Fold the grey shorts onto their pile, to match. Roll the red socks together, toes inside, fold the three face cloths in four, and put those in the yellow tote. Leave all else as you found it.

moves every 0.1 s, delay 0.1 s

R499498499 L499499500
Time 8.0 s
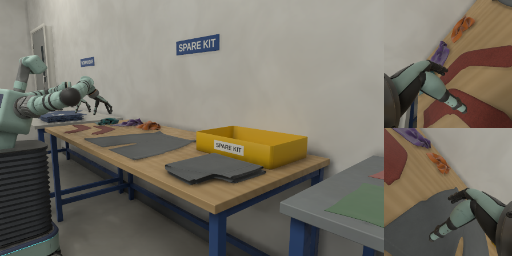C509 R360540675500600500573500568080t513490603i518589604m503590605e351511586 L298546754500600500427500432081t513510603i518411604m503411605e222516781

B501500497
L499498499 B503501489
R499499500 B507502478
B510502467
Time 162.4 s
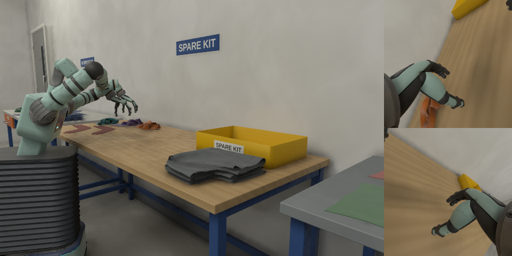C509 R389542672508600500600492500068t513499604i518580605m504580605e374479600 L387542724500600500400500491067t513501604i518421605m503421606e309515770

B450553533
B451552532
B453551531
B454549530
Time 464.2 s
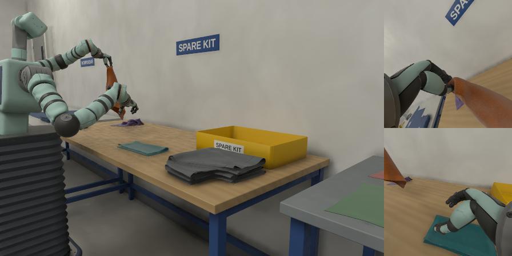C509 R413532607457570556575493566056t512505605i518573605m504574605e380534509 L368472699518591538461542418000t512469605i519455606m507457606e289461701

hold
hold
R499500504502501502500 L498495499500501500500
R499501510505501504500 L499492499500503500500
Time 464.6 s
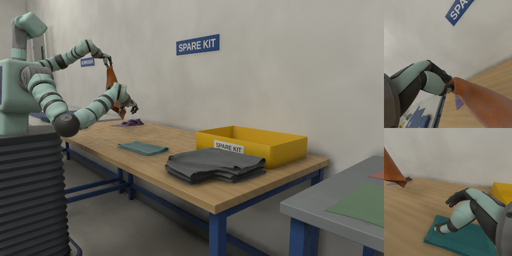C509 R413532607457570556575493566056t512505605i518573605m504574605e380534509 L368472699518591538461542418000t512469605i519455606m507457606e289461701

R499502515508502506500 L499489499500505500500
R499504519510503508500 L499487499500505500500
R499504521510504509500 L499485499500506499500
R498504522510504509500 L499485498500506499500
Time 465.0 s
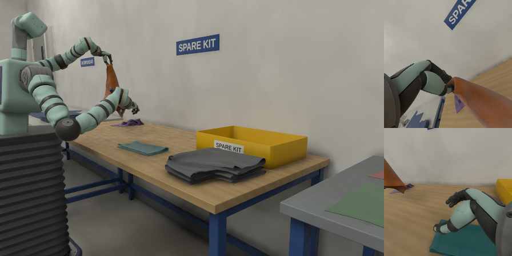C509 R414534613452559565578494563056t512505605i518573605m504574605e378540514 L368468698520591537456542421000t512469605i519455606m507457606e288461701

R497503522511504509500 L499486498500506500500
R496502522511503509500 L499486498500506500500
R496502522511503509500e487520525 L499487498500506499500
R495503523511504510500 L499487499500507499500
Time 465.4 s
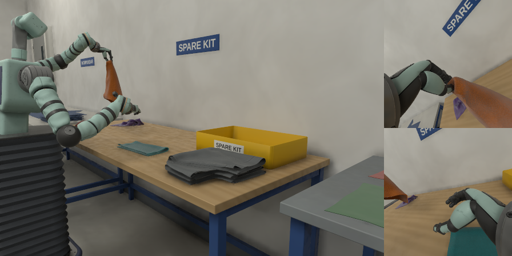C509 R413535623449541575581496558056t512505605i518573605m504574605e375548523 L369462698523591535449542425000t513469605i519455606m507457606e288461702

R494502523511504510500 L498488499500507500500
R493501523510503509500 L498488499500506500500
R493500523510503507500 L499489498500505499500
R493499523510502506500 L499489498500504499500
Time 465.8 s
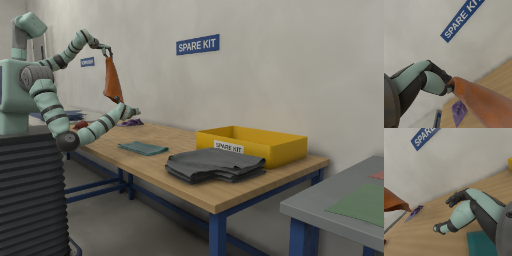C509 R411536634448520583584499554056t512505605i518573605m504574605e368555533 L369457697527591532442542430000t513469605i519455606m507457606e287461702

R492499523510501506500 L499489498500504500500
R492499524510501506500 L499490498500504500500
R491499525509501505500 L499490498500504500500
R490498525509501505500 L499490498500504500500
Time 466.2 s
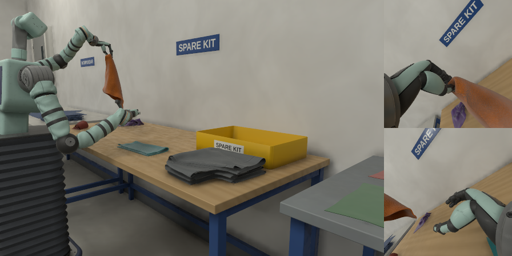C509 R408536644448502586586499552056t512505605i518573605m504574605e363560544 L370453696529591531438542434000t513469605i519455606m507457606e287461702

R490497525510502506500 L499490498500504500500
R490497525510502506500e492503520 L499490498500505499500
R489497525509501505500e500500515 L499491498500505499500
R489497525509501505500e501499515 L500491498500504500500
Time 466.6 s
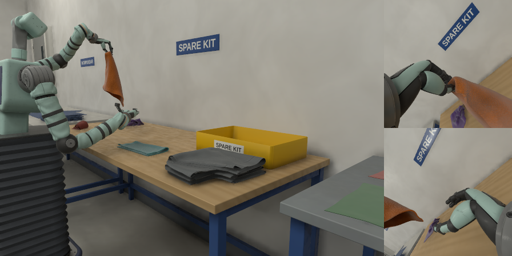C509 R404535656450485586587499550056t512505605i518573605m504574605e358562554 L370450696531591528434542438000t513469605i519455606m507457606e287460702

R488496526509501506500e498499518 L500491498500504500500
R487496526509501506500e494499522 L499492497501504500500
R486496526510501505500e490498526 L499492498501504500500
R486494526509501505500e484498531 L499492498500504500500
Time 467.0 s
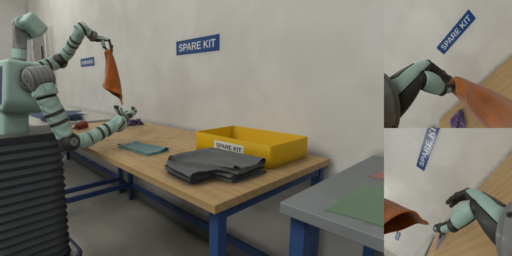C509 R399533667453470583587500549056t512505605i518573605m504574605e357561562 L370447695533591527430542443000t513469605i519455606m507457606e287460701

R489495521507501505500e482498529 L499494498500503499500
R492496515505501503500e488497520 L499496498500502499500
R495497507503501501500e495498510 L499497498
Re499499503
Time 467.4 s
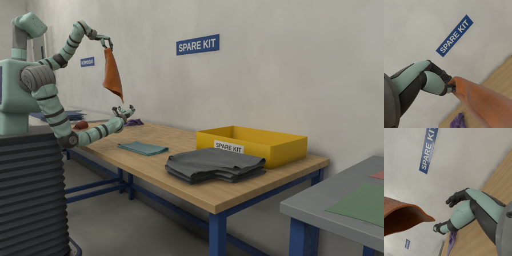C509 R395531677457457579588500548056t512505605i518573605m504574605e350561573 L370445695534590525428543446000t513469605i519455606m507457606e287460701

hold
hold
hold
hold
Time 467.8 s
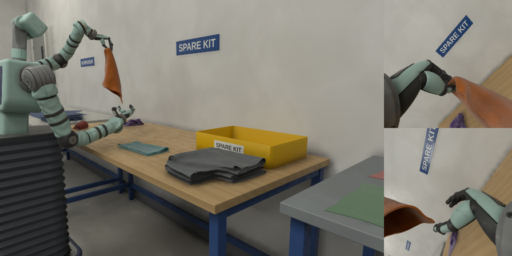C509 R394531677457456579588500547056t512505605i518573605m504574605e350560573 L370444695535590525428543446000t513469605i519455606m507457606e287460701

hold
R499498499
hold
hold
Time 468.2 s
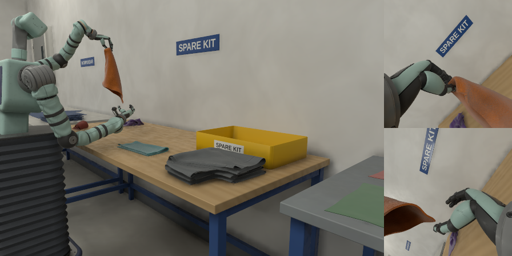C509 R394531677457456579588500547056t512505605i518573605m504574605e350560573 L370444695535590525428543446000t513469605i519455606m507457606e287460701

hold
hold
hold
hold
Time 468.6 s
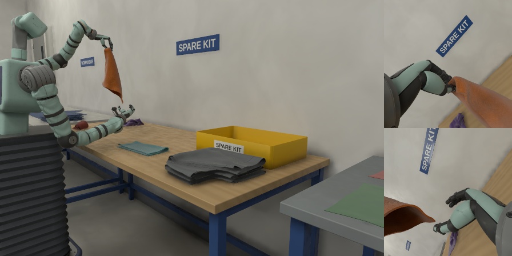C509 R394531677457456579588500547056t512505605i518573605m504574605e350560573 L370444695535590525428543446000t513469605i519455606m507457606e287460701

hold
hold
hold
hold
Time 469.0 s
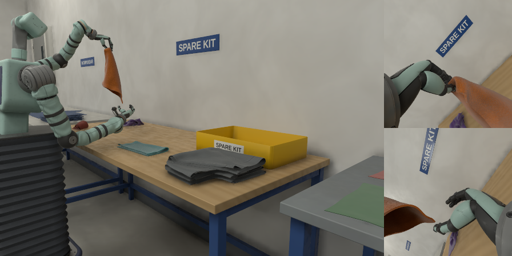C509 R394531677457456579588500547056t512505605i518573605m504574605e350560573 L370444695535590525428543446000t513469605i519455606m507457606e287460701

R498497503500499500500
R496496507
R494495512500498500500e509496506
R492494515500497500500e511495508
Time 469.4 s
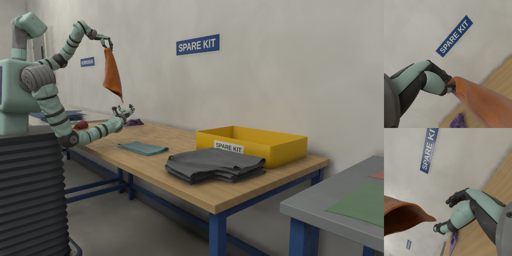C509 R393531679456456579588500548056t512505605i518573605m504574605e350560574 L370444695535590525428543446000t513469605i519455606m507457606e287460701

R491492516500497500500e510494510
R491492516500497500500e510494510
R491491515e508493511
R491491515499498500500e505493512
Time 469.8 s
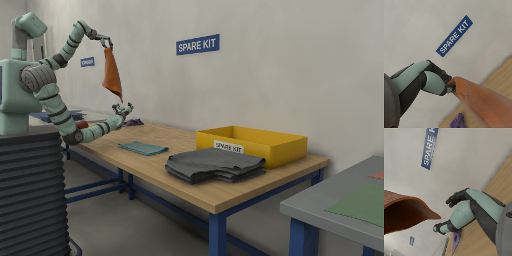C509 R390528686453456577585500552056t512505605i518573605m504574605e354558578 L370444695535590525428543446000t513469605i519455606m507457606e287460701

R490491515e504494512
R490491514e505494510
R492491510e505495508
R494492507e503496506
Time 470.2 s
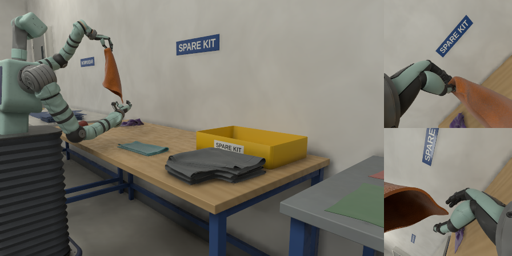C509 R386525693452457576584500554056t512505605i518573605m504574605e356555582 L370444695535590525428543446000t513469605i519455606m507457606e287460701

Re502498504
hold
hold
hold
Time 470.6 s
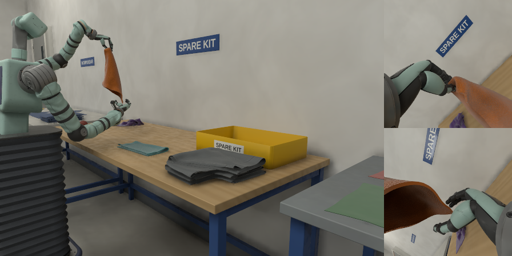C509 R384524695452457576584500554056t512505605i518573605m504574605e357554584 L370444695535590525428543446000t513469605i519455606m507457606e287460701

hold
R500498499
hold
hold
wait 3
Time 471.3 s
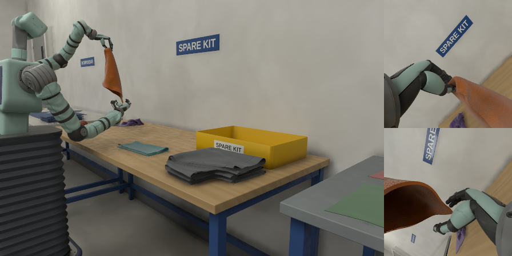C509 R385524695452457576584500554056t512505605i518573605m504574605e357554584 L370444695535590525428543446000t513469605i519455606m507457606e287460701

hold
hold
hold
R500497497t500502500i500499500m500498500
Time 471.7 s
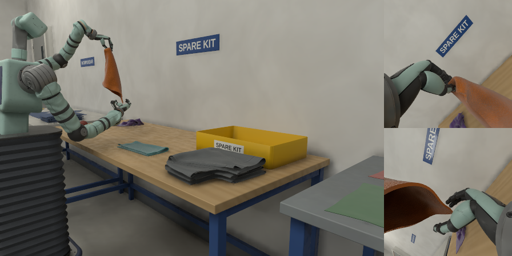C509 R385524695452457576584500554056t512505605i518573605m504574605e357554584 L370444695535590525428543446000t513469605i519455606m507457606e287460701

R501497496t500505500i500495500m500495500
R502497495
R502496495t500505500i500495500m500495500
R501496496t500504500i500495500m500495500
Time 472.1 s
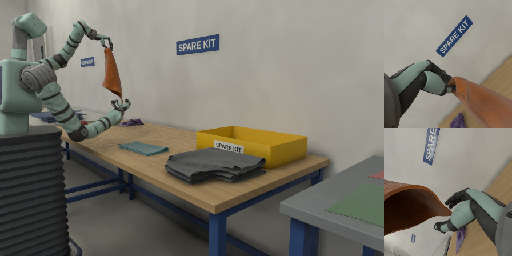C509 R385523694452457576584500554049t512508605i517570605m504570605e358555582 L370444695535590525428543446000t513469605i519455606m507457606e287460701

R501497496t500504500i500495500m500495500
Rt500504500i500495500m500495500
Rt500504500i500495500m500495500
Rt500504500i500495500m500495500
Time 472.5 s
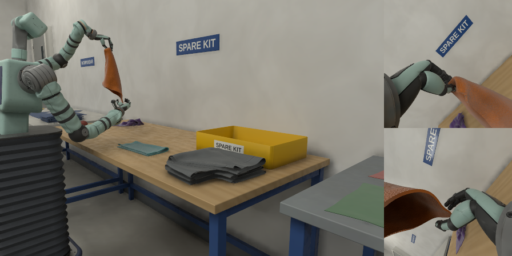C509 R386522693452457576584500554037t513513605i517563605m504564605e359555581 L370444695535590525428543446000t513469605i519455606m507457606e287460701

Rt500504500i500495500m500495500
Rt500504500i500495500m500495500
Rt500505500i500495500m500495500
Rt500505500i500494500m500495500
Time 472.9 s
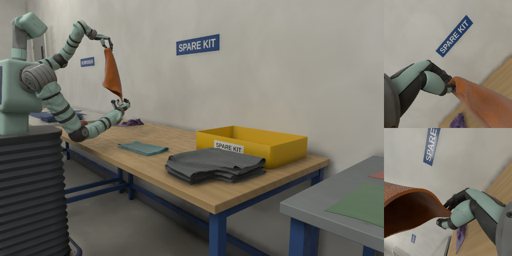C509 R386522693452457576584500554028t513517605i517558605m504558605e359555581 L370444695535590525428543446000t513469605i519455606m507457606e287460701

Rt500505500i500494500m500495500
Rt500505500i500494500m500495500
Rt500505500i500494500m500494500
Rt500505500i500494500m500494500
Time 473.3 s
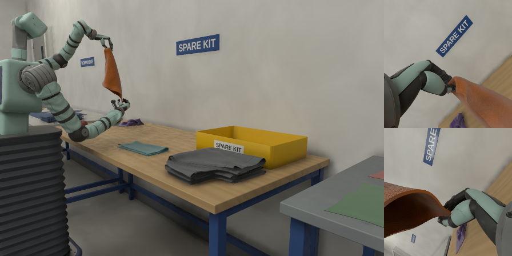C509 R386522693452457576584500554015t513524605i517550606m504551606e359555581 L370444695535590525428543446000t513469605i519455606m507457606e287460701

Rt500505500i500494500m500494500
Rt500505500i500494500m500494500
Rt500506500i500493499m500494500
Rt500506500i500493498m500494500
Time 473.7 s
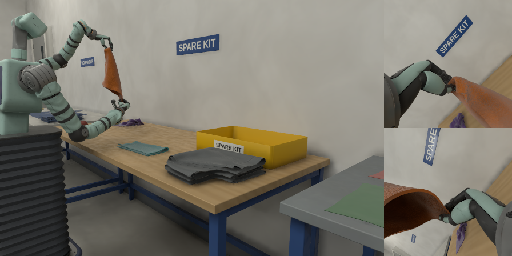C509 R386522693452457576584500554003t513529605i518544606m504544606e359555581 L370444695535590525428543446000t513469605i519455606m507457606e287460701

Rt500507499m500494499
Rt500505499i500496499m500498499
Rt501517495i499489496m500495497
Rt503527489i497482492m501492495
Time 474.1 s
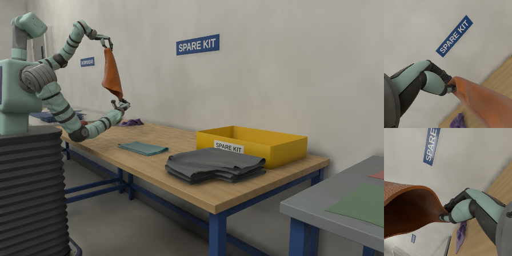C509 R386522693452457576584500554000t513529606i518543606m504540606e359555581 L370444695535590525428543446000t513469605i519455606m507457606e287460701

Rt504534483i496478488m501489493
hold
hold
hold
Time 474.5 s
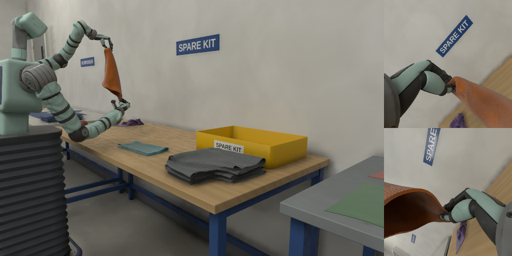C509 R386522693452457576584500554000t513531605i519542605m504539605e359555581 L370444695535590525428543446000t513469605i519455606m507457606e287460701

hold
hold
Rm501491495
hold
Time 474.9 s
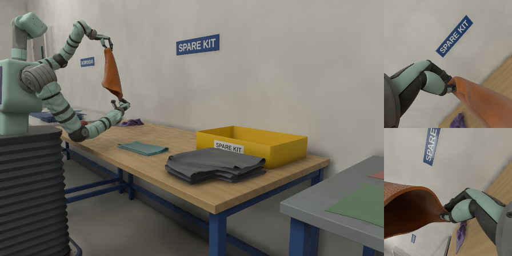C509 R386522693452457576584500554000t513531605i518542605m504538604e359555581 L370444695535590525428543446000t513469605i519455606m507457606e287460701

hold
hold
hold
hold
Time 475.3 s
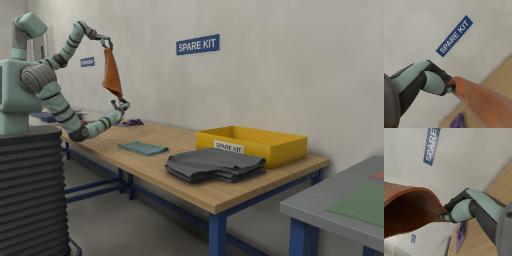C509 R386522693452457576584500554000t513531605i518542605m503538604e359555581 L370444695535590525428543446000t513469605i519455606m507457606e287460701

hold
hold
hold
R499498499501500500500e490500506
Re481501511
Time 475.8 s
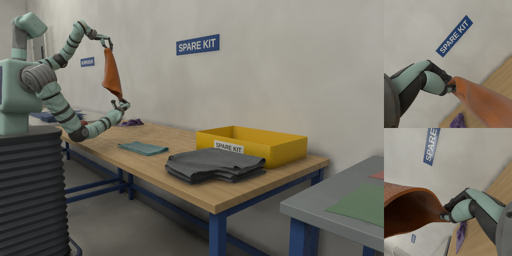C509 R386522693452457576584500554000t513531605i518542605m503538604e359555581 L370444695535590525428543446000t513469605i519455606m507457606e287460701

Re478501512
R501498498499500500500e484500509 L498499499
R506495494497500498500e503500498 L498501501498500500500
R512492489494501496500e527499484 L497503502496500499500
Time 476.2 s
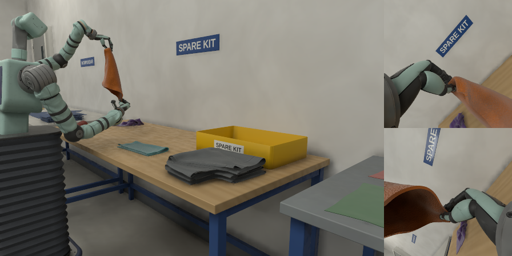C509 R386522693451457576584500554000t513531605i518542605m503538604e351555585 L370445695535590525428543446000t513469605i519455606m507457606e287460701

R518489484491501494500e550495471 L496506503495499498500
R521486480489501493500e555489468 L494508504494499498500
R521485479488500493500 L494509505493499498500
R519484480488500493500 L493509506493499498500
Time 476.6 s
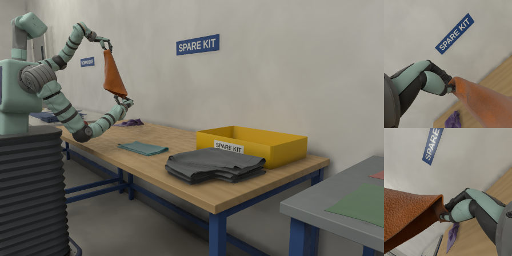C509 R392520688450469581585500553000t513531605i518542606m503537604e369553574 L369447697536591520429541443000t513469605i519455606m507457606e284462704

R517485482488501492500 L492510506493499498500
R516484484488501492500 L492510506493499498500
R515484486488501493500 L493510506493499497500e494515506
R513484486488501493500 L495511505493499497500
